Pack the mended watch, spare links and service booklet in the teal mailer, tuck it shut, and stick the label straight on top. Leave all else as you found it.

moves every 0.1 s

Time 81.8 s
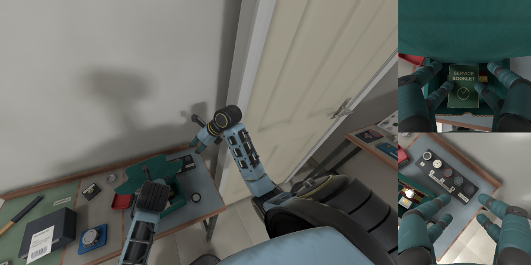C545 R501614354455586525550501587040t519472631i519528631m481528631r481472631e558614290 L460635314473584547587501549067t519542631i519458632m481474632r481524631e456617220

hold
L501500499
hold
hold
hold
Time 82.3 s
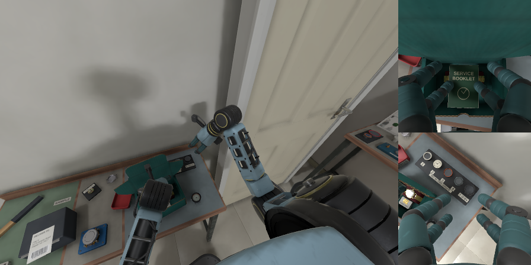C544 R501614354455586524550501587040t519472631i519528631m481528631r481472631e559614290 L462636316474584547588500548067t519542631i519458632m481474632r481524631e456617221

hold
L499500498
hold
L499500499
L499500499
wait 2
L499506498
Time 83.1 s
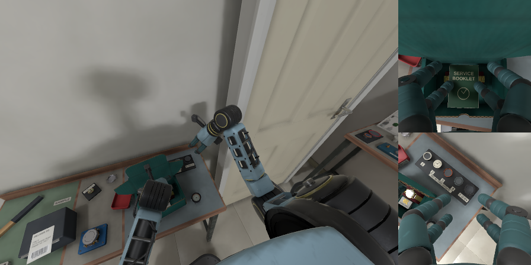C544 R501614354455586524550501587040t519472631i519528631m481528631r481472631e559614290 L462636316474584547588500548067t519542631i519458632m481474632r481524631e455617221

L498513497
L498526497
L499534498
L499535498
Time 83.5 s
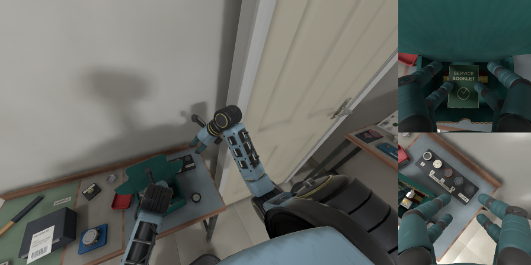C544 R501614354455586524550501587040t519472631i519528631m481528631r481472631e559614290 L461642315474584547588500548067t519542631i519458632m481474632r481524631e455617219

L500530498
L500522498
L500515498e496501499
L499509499
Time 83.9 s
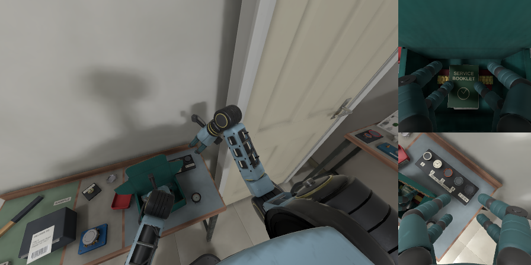C544 R501614354455586524550501587040t519472631i519528631m481528631r481472631e559614290 L461651315474584547588500548067t519542631i519458632m481474632r481524631e455618217

hold
hold
hold
Lm500494500r500504500
Lm500484500r500515501
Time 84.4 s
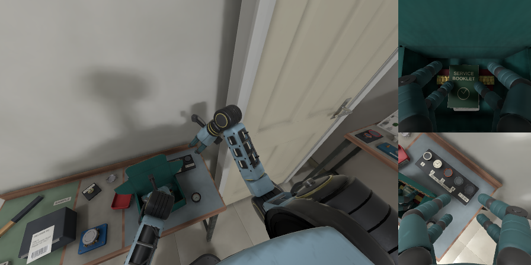C544 R501614354455586524550501587040t519472631i519528631m481528631r481472631e559614290 L461652315474584547588500548067t519542631i519458632m481473632r481524631e454618217

Lm500482501r500517501
Lm500481500r500519501
Lm500490499r500512499
Lm500500499r500503499
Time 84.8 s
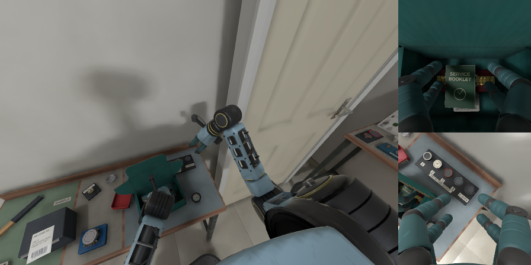C544 R501614354455586524550501587040t519472631i519528631m481528631r481472631e559614290 L461652315474584547588500548067t519542631i519458632m481455632r481543632e454618217

Lm500505499r500498499
Lr500496500
Lm500504500
Lr500498500
Lm500502500
hold
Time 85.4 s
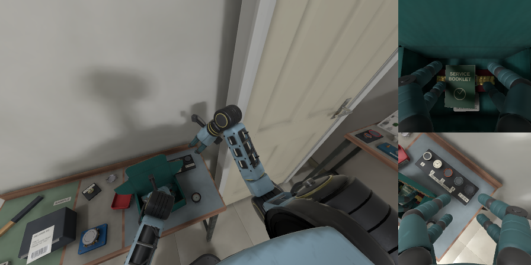C544 R501614354455586524550501587040t519472631i519528631m481528631r481472631e559614290 L461652315474584547588500548067t519542631i519458632m481461632r481539631e454618217

hold
L500491498
L500482498
L500467499
L500458499
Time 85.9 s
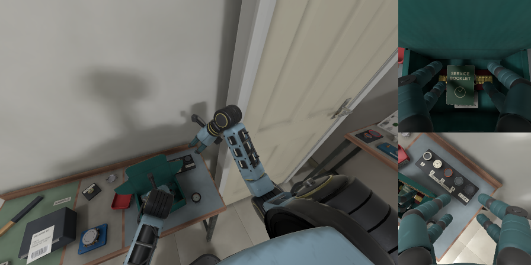C544 R501614354455586524550501587040t519472631i519528631m481528631r481472631e559614290 L461647315474584547588500548067t519542631i519458632m481461631r481539631e454618217

L500457499
L500465499
L500477499
hold
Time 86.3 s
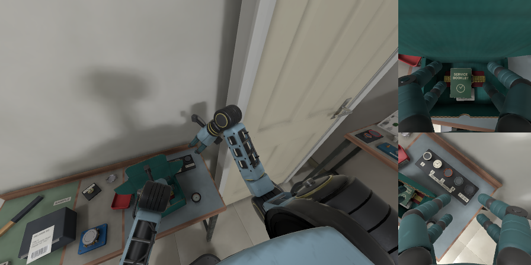C544 R501614354455586524550501587040t519472631i519528631m481528631r481472631e559614290 L461636315474584547588500548067t519542631i519458632m481461631r481539631e456617220

hold
hold
hold
hold
Le491500504
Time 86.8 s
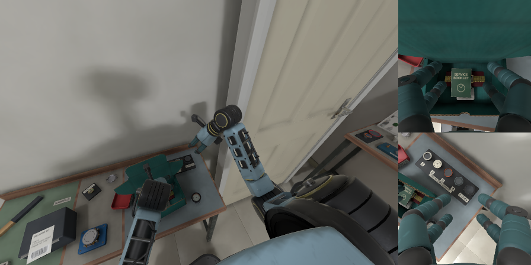C544 R501614354455586524550501587040t519472631i519528631m481528631r481472631e559614290 L461635315474584547588500548067t519542631i519458632m481461631r481539631e456617221

Le481499507
Le474498509
hold
hold
